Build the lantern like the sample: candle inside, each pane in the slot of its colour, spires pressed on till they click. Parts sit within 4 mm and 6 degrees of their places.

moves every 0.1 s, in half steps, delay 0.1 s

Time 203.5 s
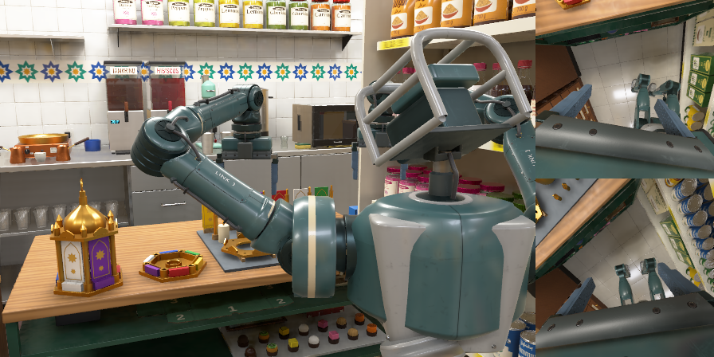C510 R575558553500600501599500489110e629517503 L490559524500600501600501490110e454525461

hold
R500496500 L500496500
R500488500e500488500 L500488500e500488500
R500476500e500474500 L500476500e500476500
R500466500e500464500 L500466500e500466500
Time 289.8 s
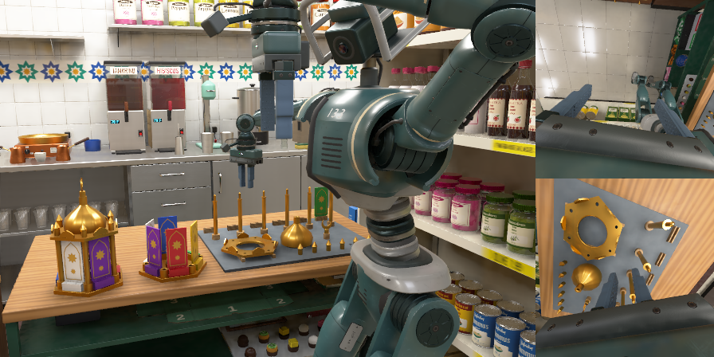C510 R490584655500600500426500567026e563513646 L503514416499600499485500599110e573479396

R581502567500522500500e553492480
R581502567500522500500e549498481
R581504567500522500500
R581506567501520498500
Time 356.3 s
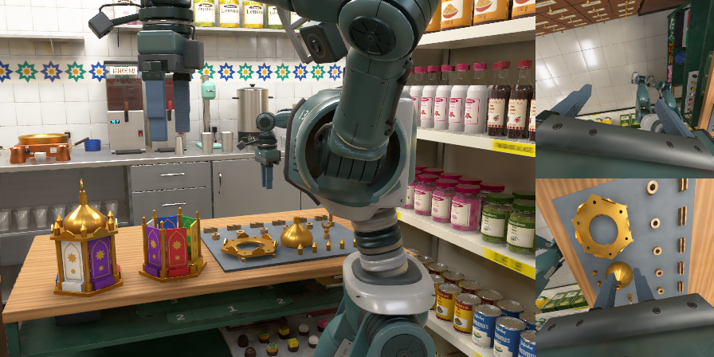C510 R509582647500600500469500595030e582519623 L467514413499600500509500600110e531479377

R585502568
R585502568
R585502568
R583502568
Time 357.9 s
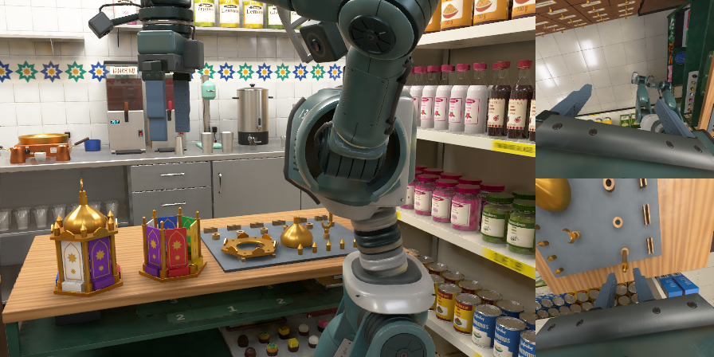C510 R566587693500600499469501595030e586522621 L467514413499600500509500600110e531479377

hold
R497512501500502500500
R497524501
R497530501
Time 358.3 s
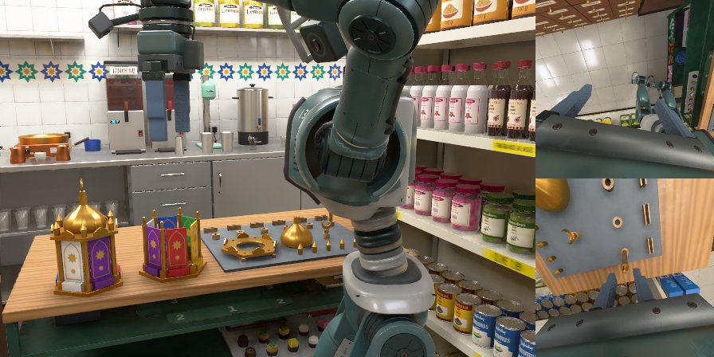C510 R566590693500600499470501595030e586523621 L467514413499600500509501600110e531479377

R498530499
R498524499
R500518500
R502510501
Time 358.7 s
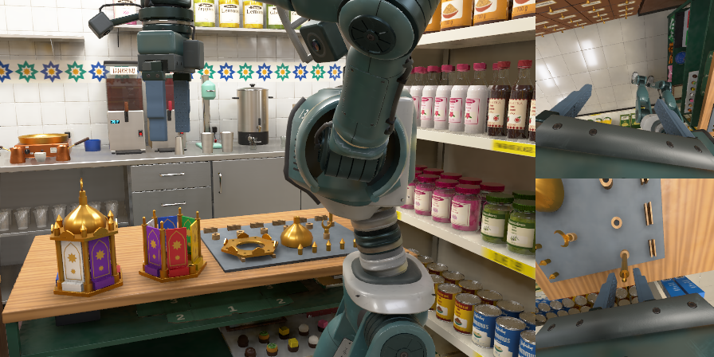C510 R566595693500600499470501595030e585525621 L467514413499600500509501600110e531479377

hold
R500500500
R500500500500500500470
R500500500
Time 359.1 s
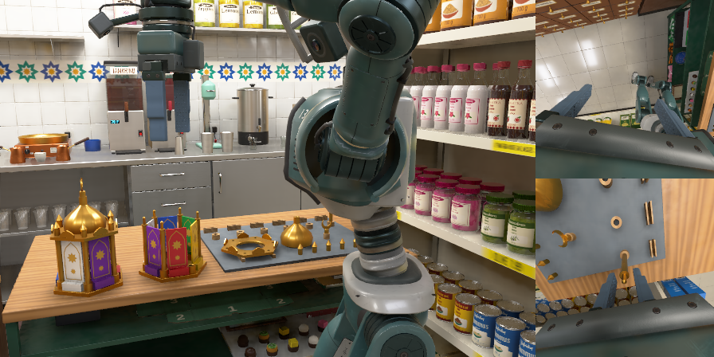C510 R566596693500600499470501595029e585526622 L467514413499600500509501600110e531479377

hold
hold
hold
hold
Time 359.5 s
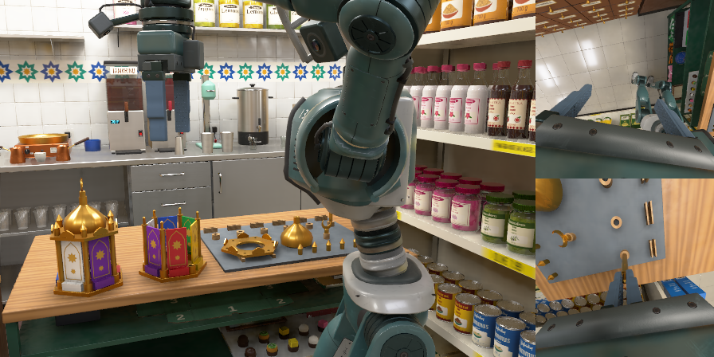C510 R566596693500600499470501595007e585526622 L467514413499600500509501600110e531479377

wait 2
R500470500
R500440500
R499422497
R494416493
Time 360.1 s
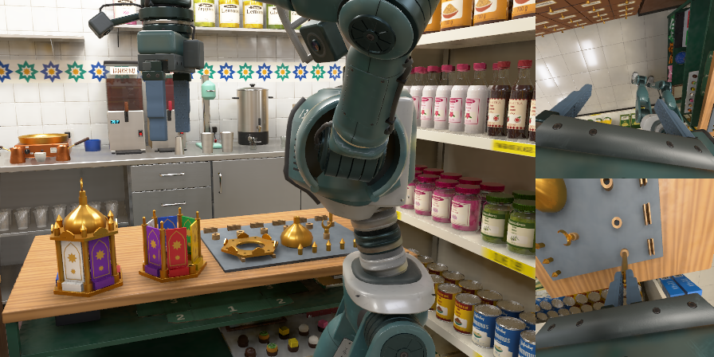C510 R566589693500600500470500595007e586523621 L467514414499600499509501600110e531479377

R481434482
R468456468e520490487
R450466452
R438468440
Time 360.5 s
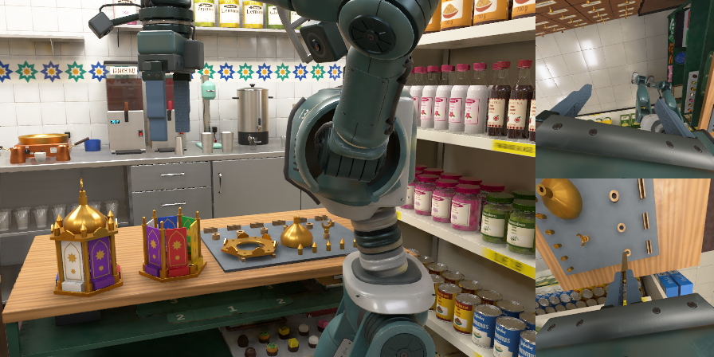C510 R562575689500600500470500595007e589518618 L467514413499600499509501600110e531479377

R431470431
R428474428
R425476429
R425478429
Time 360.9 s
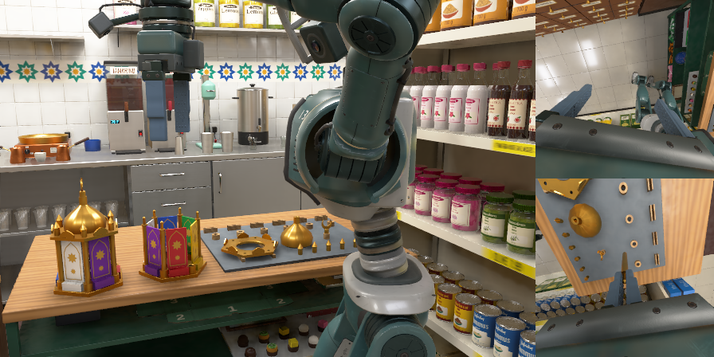C510 R547568674501600500470500595007e594515615 L467514413499600499509501600110e531479378

R426480427
R426480427
R426480427
R425482429
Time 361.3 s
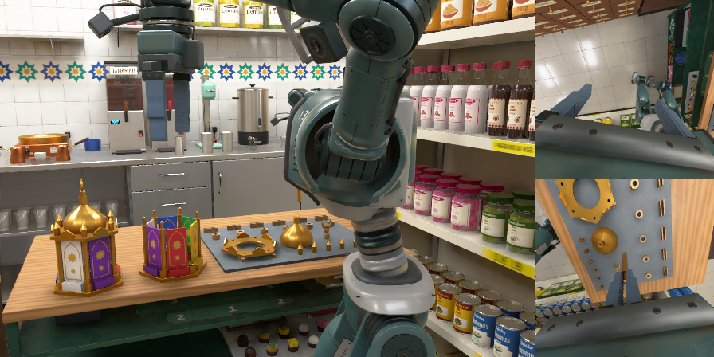C510 R531563658501600500470500595007e593514615 L467514413499600499509501600110e531479378

R425482429e467506523
R425482429e458512529
R425482429
R426482427
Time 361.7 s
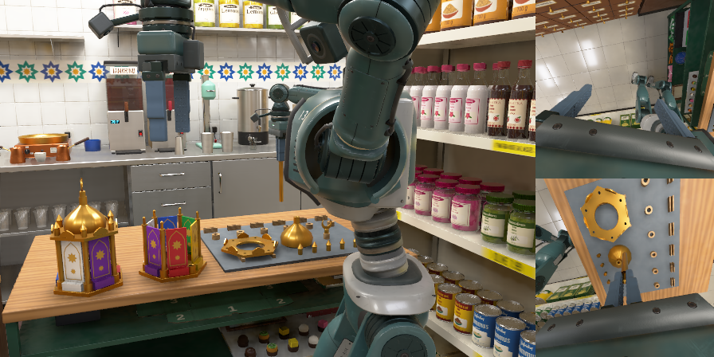C510 R514559642501600500470500595007e586515620 L467514413499600499509501600110e531479378

R426484427
R425484429
R425484429
R426484427
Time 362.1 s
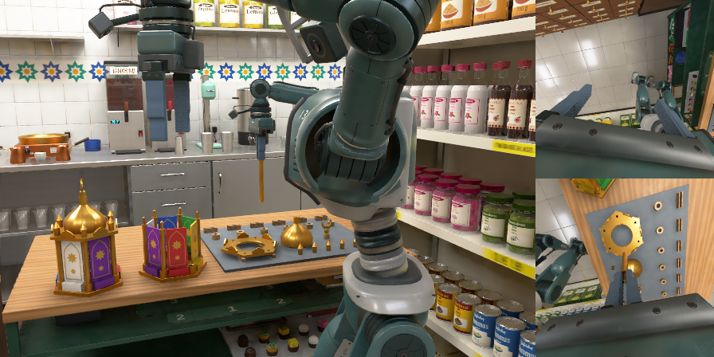C510 R498555626500600501470500595007e571517627 L467514413499600499509501600110e531479377

R426486427
R425486429
R425486429
R426486427
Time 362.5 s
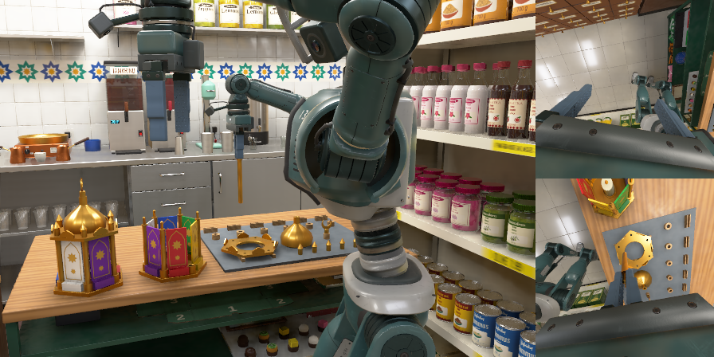C510 R479551608500600500470500595007e541525632 L467514413499600499509501600110e531479377

R426486427e387512485
R425488429e394500475
R427490430e404490470 Le501500498
R431494431e418478467 Le500502500
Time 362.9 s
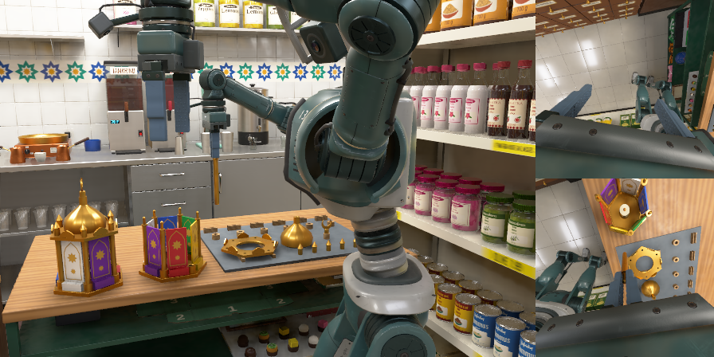C510 R465548594500600501470500595007e523526628 L467514413499600499509501600110e531479377

R441498442e438472471
R455506456e458470477
R472534474e486488492
R487564488e500510500
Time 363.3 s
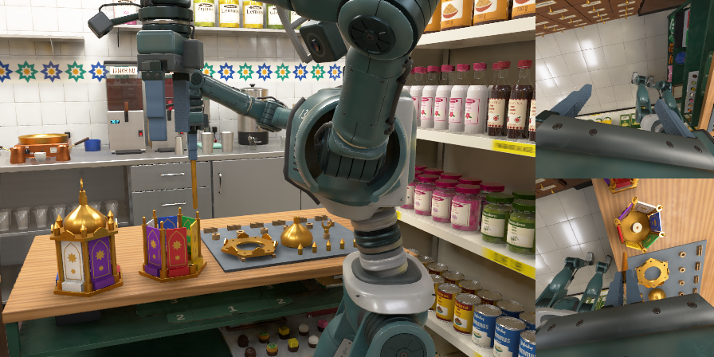C510 R451548581500600501470499595007e508521622 L467514413499600500509501600110e531479377

R497588497
R500598500
R500596500
R500590500
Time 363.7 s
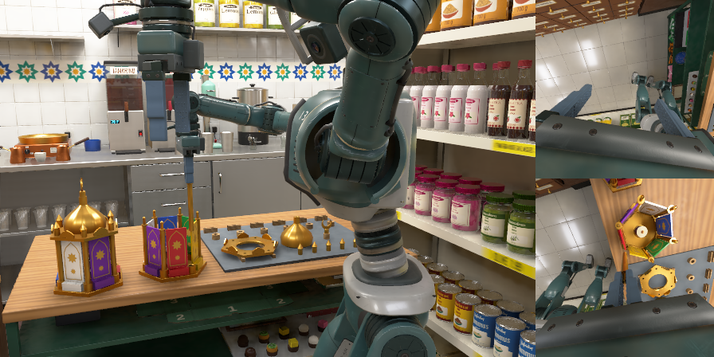C510 R450566579500600500470500595007e509526623 L467514413499600500509501600110e531480378

R502582501
R502570501
R500540500
R500512500
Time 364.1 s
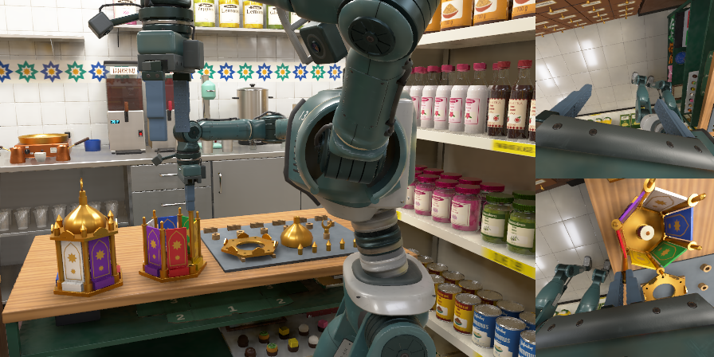C510 R450586579500600500470500595007e511533623 L467514413499600500509501600110e531480378

hold
hold
R494504504
R490508509
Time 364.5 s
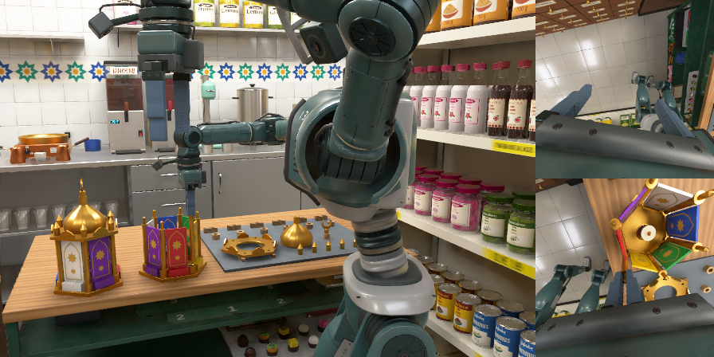C510 R449587580500600500470500595007e511533623 L467514413499600500509501600110e531480378

R493512506
R497514501
R500514500
R500514500
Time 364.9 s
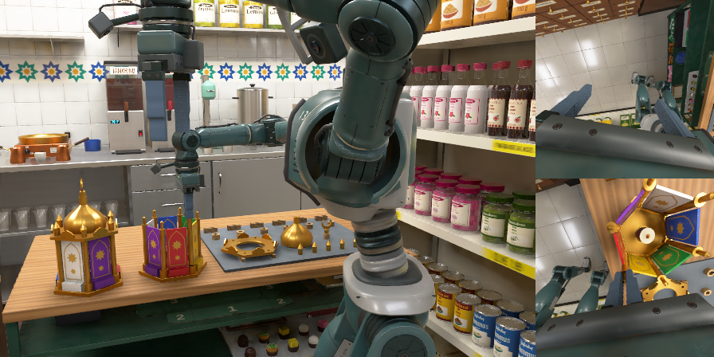C510 R448590580500600500470500595007e510534623 L467514413499600500509501600110e531480378

R500516500
R500516500e500498500
R500516500
R500514500
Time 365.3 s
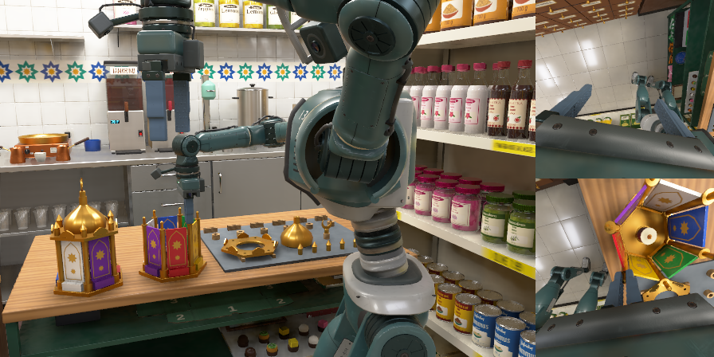C510 R448594580500600500470500595007e510534623 L467514413499600500509501600110e530479377

hold
R500502500
hold
hold
R500500500500500500515
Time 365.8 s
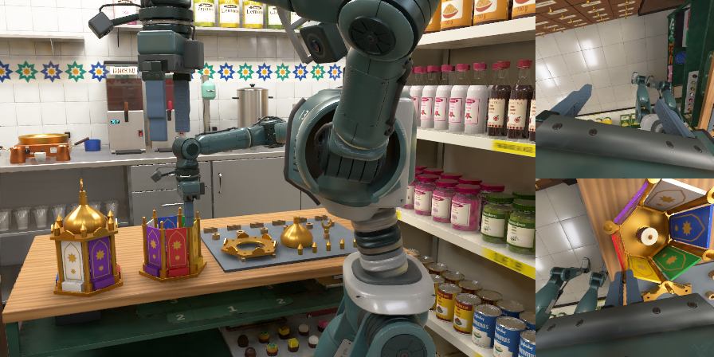C510 R448595580500600500470500595007e510535623 L467514413499600500509501600110e531479377

hold
hold
hold
hold
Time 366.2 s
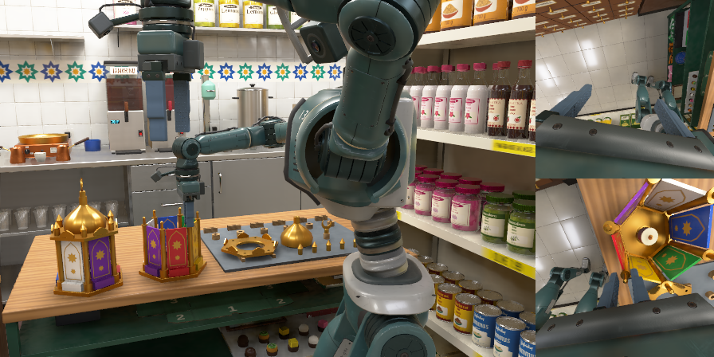C510 R448595580500600500470500595022e510535623 L467514413499600500509501600110e531479377

hold
hold
hold
hold
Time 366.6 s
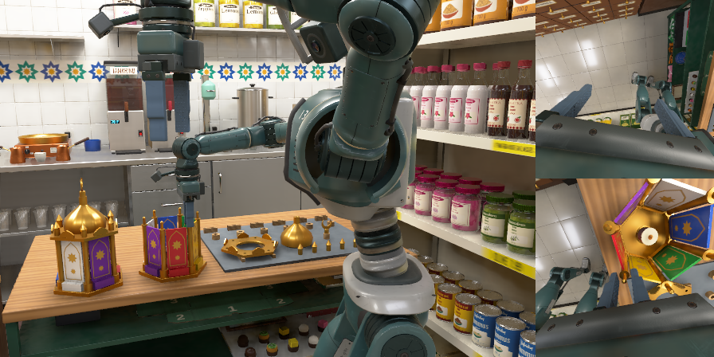C510 R448595580500600500470500595022e510535623 L467514413499600500509501600110e531479377

hold
hold
hold
hold
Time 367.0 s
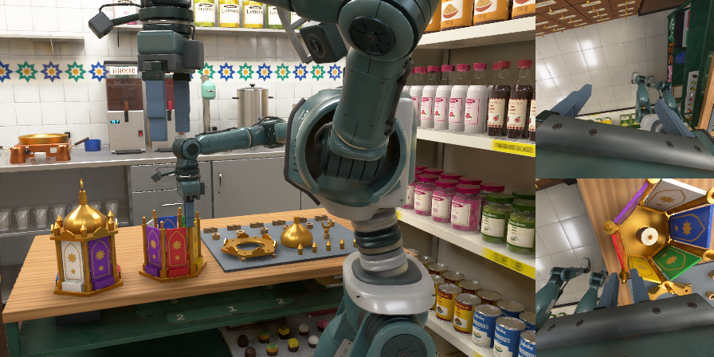C510 R448595580500600500470500595022e510535623 L467514413499600500509501600110e531479377

R500472500
R502446501
R512450507
R524472514500500500540
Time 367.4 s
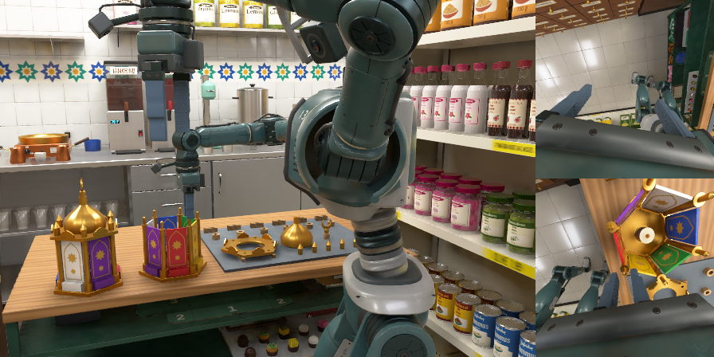C510 R449587581500600500470500595022e512532624 L467514413499600500509501600110e531479377

R543502526500500500540
R560528537500500500540
R573546544498500499532
R576554546
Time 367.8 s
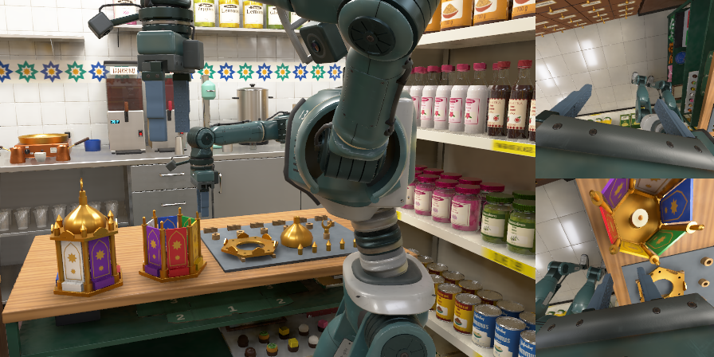C510 R462591589500600500470500595052e525531629 L467514413499600500509501600110e531479377

R578556547
R579556545
R577558544
R575558545
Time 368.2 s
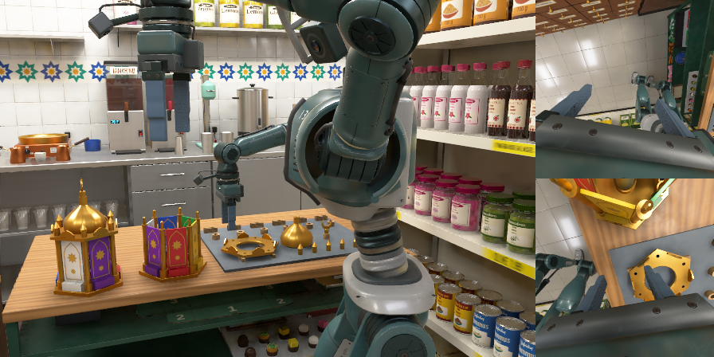C510 R479604599500600500470500595066e544529632 L467514413499600500509500600110e531479377

R572554542
R564550539
R550538531
R535526520
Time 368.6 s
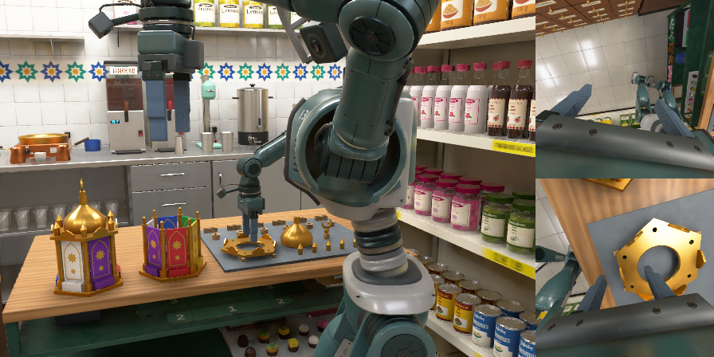C510 R492614606500600499470501595066e553525632 L467514413499600500509500600110e531479377

R517514511
R505504504
hold
hold
R500512500503498499500
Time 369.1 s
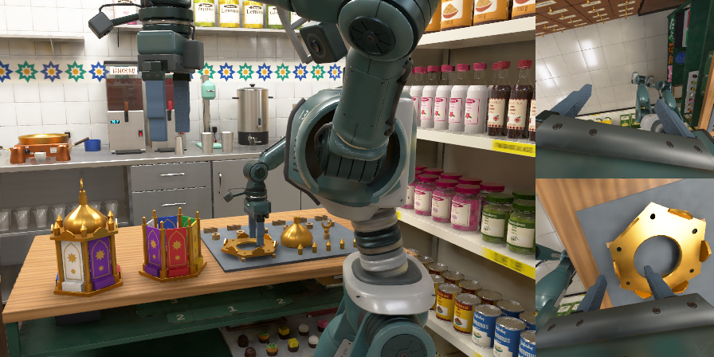C510 R495617608500600499470501595066e556523631 L467514413499600500509501600110e531479377

R500524500
R501530498
R500530500
R500532500
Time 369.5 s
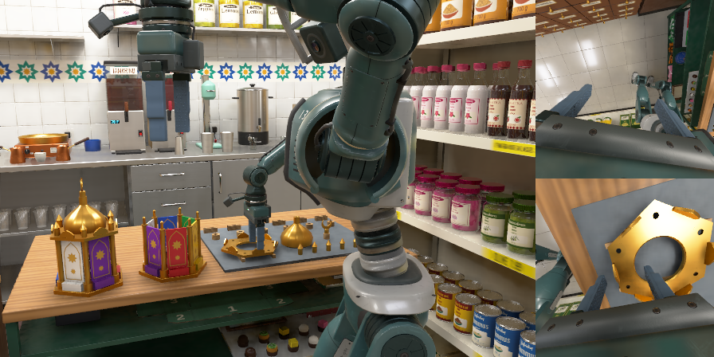C510 R495621608500600500469500595066e554525632 L467514413499600500509501600110e531479377

R500530500
R500524500
R500518500
R500510500
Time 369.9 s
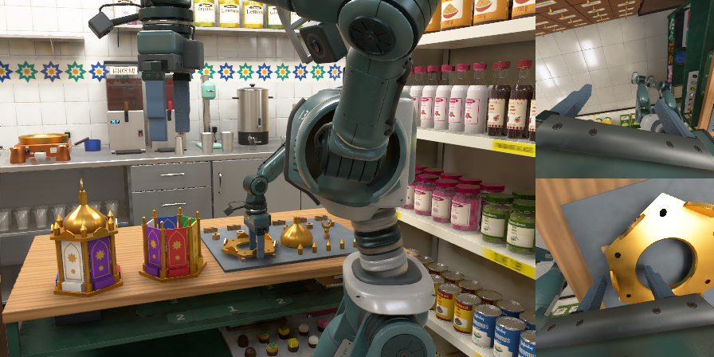C510 R495628608500600500469500595066e551527632 L467514413499600500509501600110e531479377

hold
hold
R500500500500500500460
R498500499500500500460
R498500499500500500460
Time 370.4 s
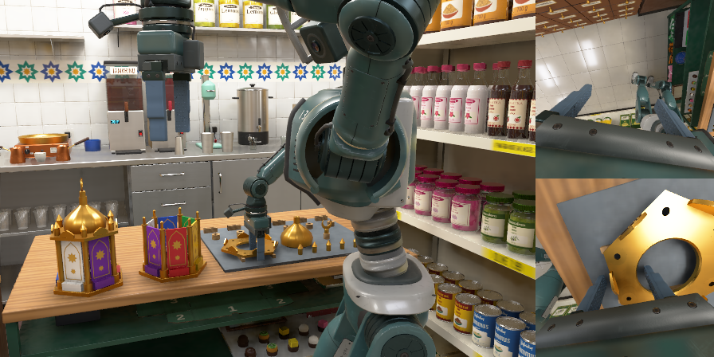C510 R495629608500600500469500595065e550528632 L467514413499600500509501600110e531479377

R500498500500500500460
R500498500500500500460
R500500500500500500460
hold
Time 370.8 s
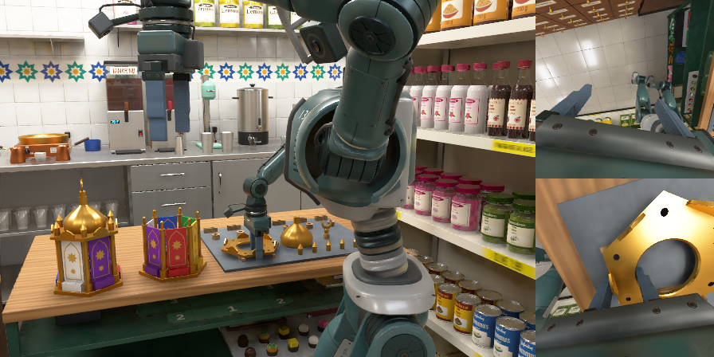C510 R495629608500600500469500595040e550528632 L467514413499600500509501600110e531479377

hold
R500474500
R498446499
R496424499
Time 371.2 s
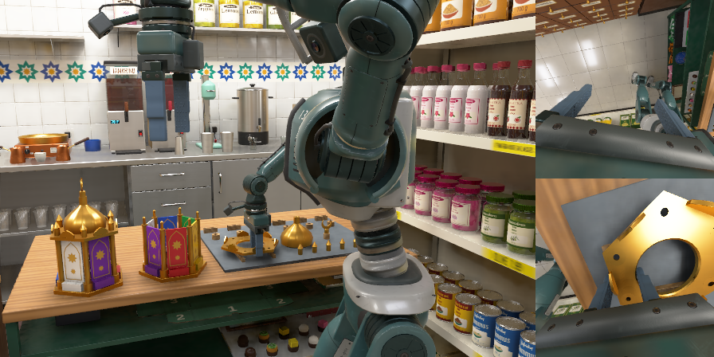C510 R495625608500600500469500595039e551527632 L467514414499600499509501600110e531479377

R493410495
R486402492e531484497
R478404489e519494497
R468410483e497504501
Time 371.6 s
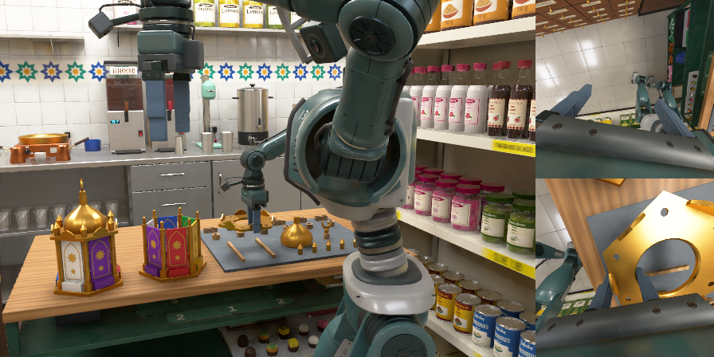C510 R493605607500600500469500595039e558522631 L467514413499600499509501600110e531479377

R456416476502498501500
R440430467
R429446463500498500500
R422464458500498500500
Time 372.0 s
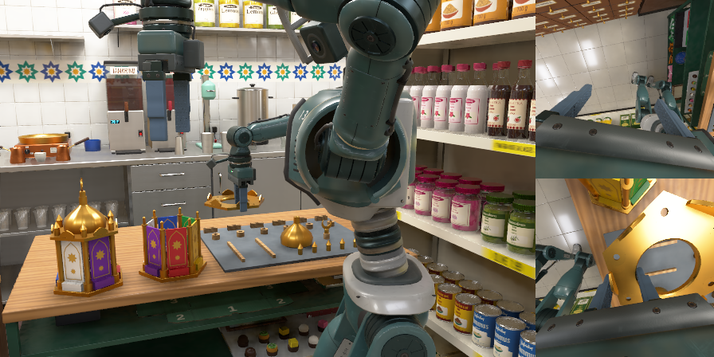C510 R482588601500600501468500595039e552524632 L467514413499600499509501600110e531479378

R417478454502498501500
R414492452502498501500
R411500453502498501500e399516479
R412504452
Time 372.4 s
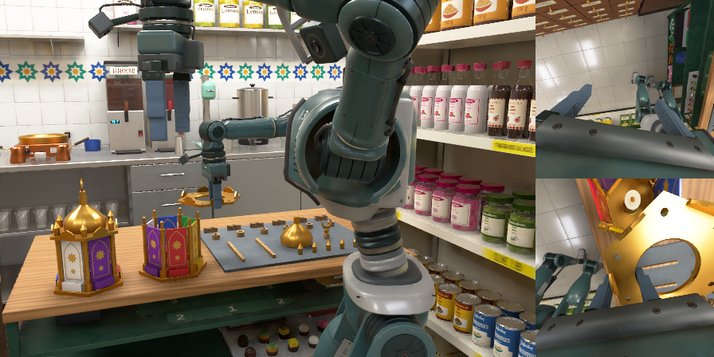C510 R464585591501600500467500594039e530530630 L467514413499600499509501600110e531479378

R415504453501498503500
R423506456
R431506464501498503500
R448508473
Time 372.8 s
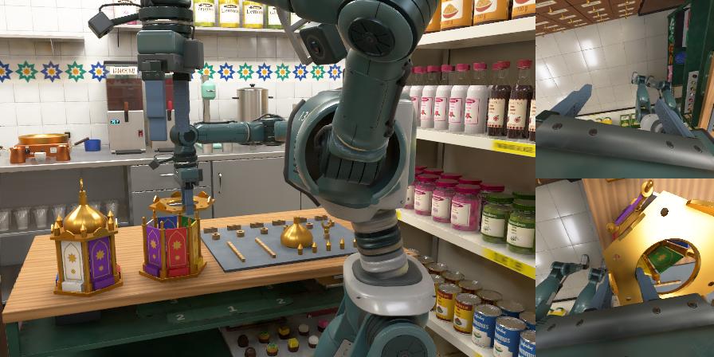C510 R445586581501600500466500594039e510533623 L467514413499600499509501600110e531480378

R466508482
R484506491502500501500
hold
hold
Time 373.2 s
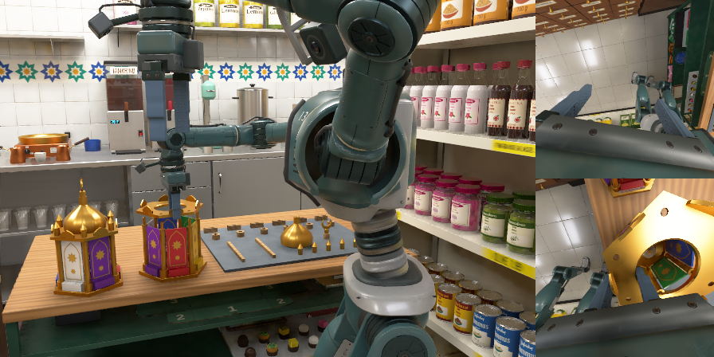C510 R439588577501600501465500594039e502535618 L467514413499600499509501600110e531480378

hold
R499504502
R499510504502502501500
R501512503
R502512501
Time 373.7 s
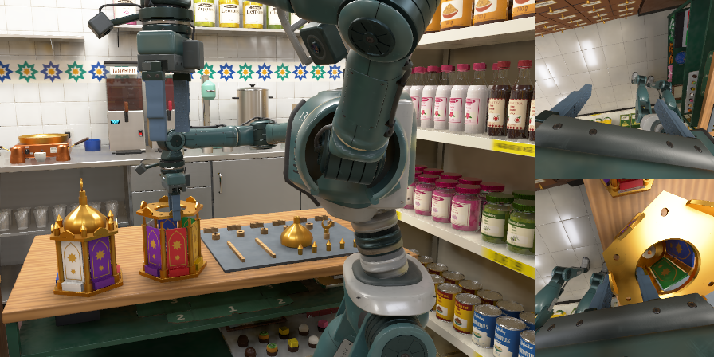C510 R439589577501600501466499594039e502536618 L467514413499600500509501600110e531480378

R500514500
R500514500
R500516500
R500516500501500503500
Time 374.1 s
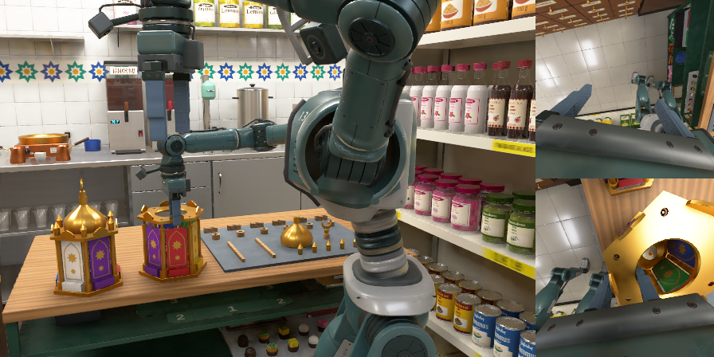C510 R439593577501600501466499594039e502537618 L467514413499600500509501600110e531480378

R500516500
R499514502502500501500
R499508502
R500502500
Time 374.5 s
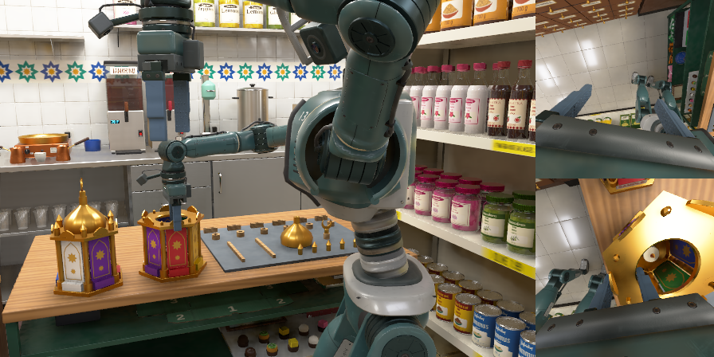C510 R439597578500600501466499594039e502538617 L467514413499600500509501600110e531480378

hold
hold
R500502500500500500517
hold
hold
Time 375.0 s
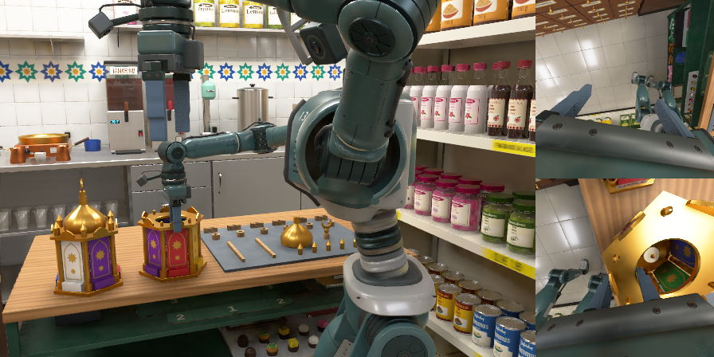C510 R439597577500600501466499594045e502538617 L467514413499600500509501600110e531480378

hold
hold
hold
R500472500
R502444501
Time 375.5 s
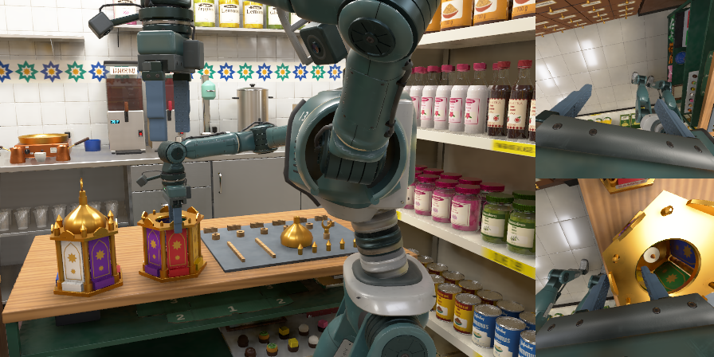C510 R439597578500600501466499594056e502538617 L467514413499600500509501600110e531480378

R504428501e500470504
R511430504e504470506
R526456510e523476518
R546486519500500500478e538490524
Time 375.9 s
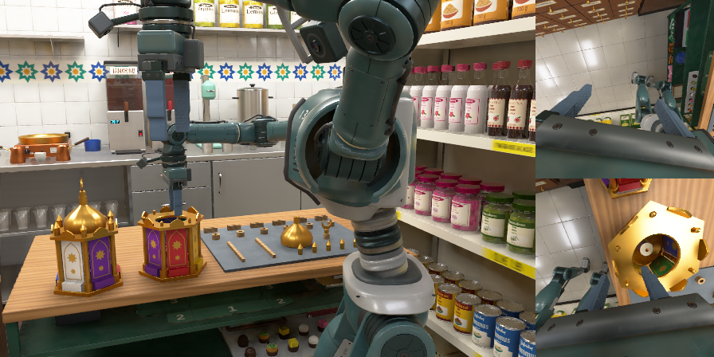C510 R441581578500600501466499594056e505532620 L467514413499600500509500600110e531479377

R566504529
R579516534
R587524535
R589526536
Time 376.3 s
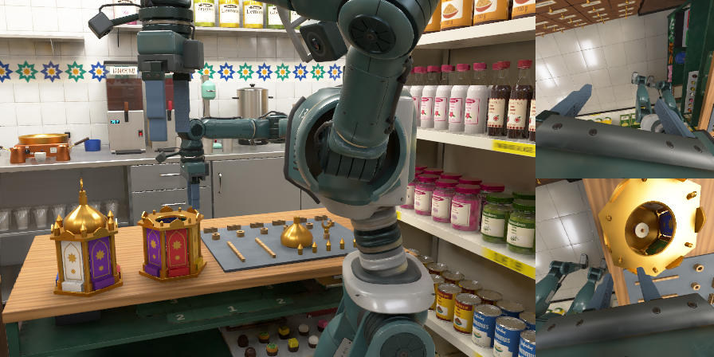C510 R454583584499600501466498594038e516531626 L467514413499600500509500600110e530479377

R591528537498502499500
R591530537
R589532536500502500500
R589534536
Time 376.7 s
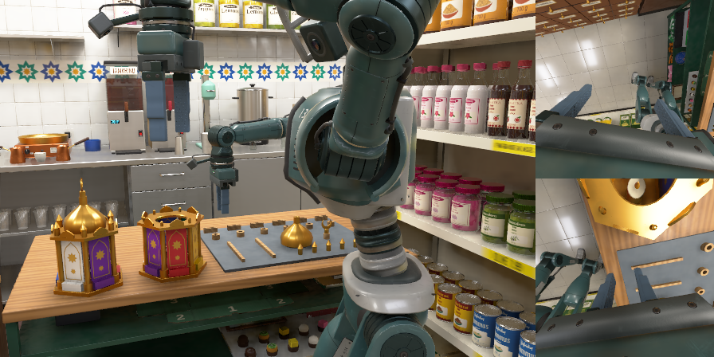C510 R474589592499600501467499594034e538528631 L467514413499600500509500600110e530479377

R589534536e596470498
R586534537e592472490
R586534537500502500500e587464481
R587534535e585460476
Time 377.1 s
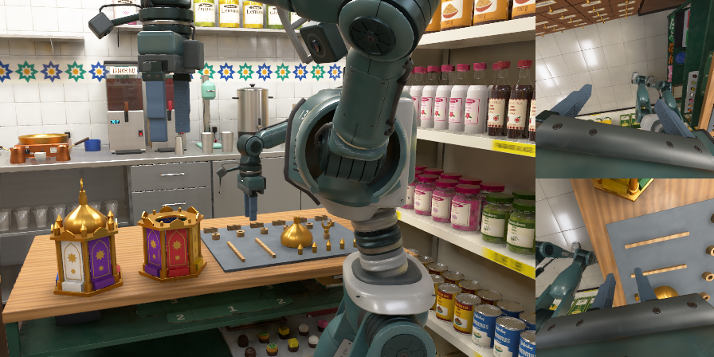C510 R496598601499600501468499595034e565519630 L467514413499600500509501600110e531479377

R589536536
R586538537498502499500
R585540536
R582540533
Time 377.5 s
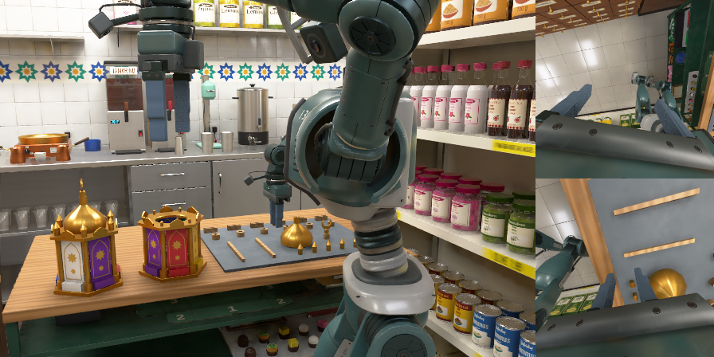C510 R513605608499600500469499595034e577512624 L467514413499600500509501600110e531479377

R567538527
R552534521e518492488
R532534513
R512534507
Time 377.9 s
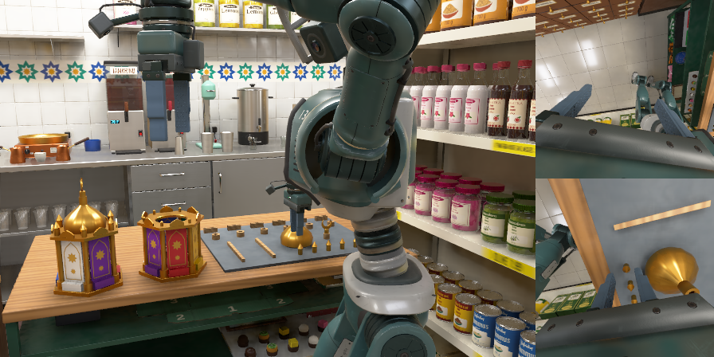C510 R528614614499600500469500595034e583507620 L467514413499600500509501600110e531479377

R504520501
R500506500
hold
hold
